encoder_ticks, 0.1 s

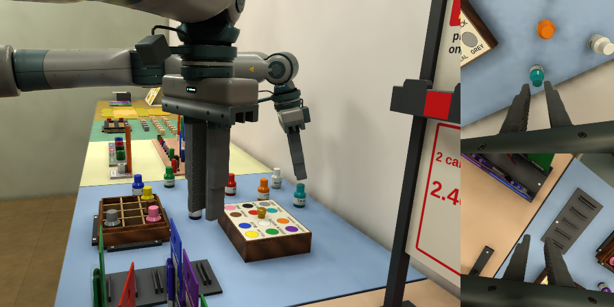R joints 113 49 -102 111 -75 90 -150, 554 -269 168, 0 0 -100, -50 87 0, 26. L joints 94 9 -92 46 -91 78 -159, 854 79 90, 24 -7 -97, 27 96 -1, 26. Torso joints 614. Base. Camera 476 -702 353, 24 94 -25, 97 -24 3
3329,2609,891,3310,1198,3073,341,26,3113,2150,999,2566,1010,2930,243,26,614,0,0,2048

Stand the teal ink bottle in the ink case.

3330,2609,892,3310,1199,3073,342,26,3110,2146,998,2557,1004,2922,241,26,614,0,0,2048
